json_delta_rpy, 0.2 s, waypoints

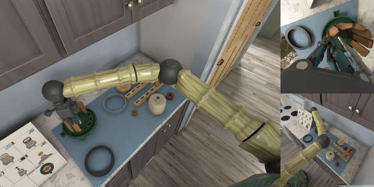R 854 117 206, -1 0 -100, 83 -56 -1, 9. Base. Camera 336 187 923, 42 -46 -78, -74 -68 0

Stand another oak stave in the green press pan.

{"arm": {"position": {"x": -0.3, "y": -0.1, "z": -10.2}, "rotation": {"roll": 0.2, "pitch": -0.1, "yaw": 0.0}, "grip": 0.00}}
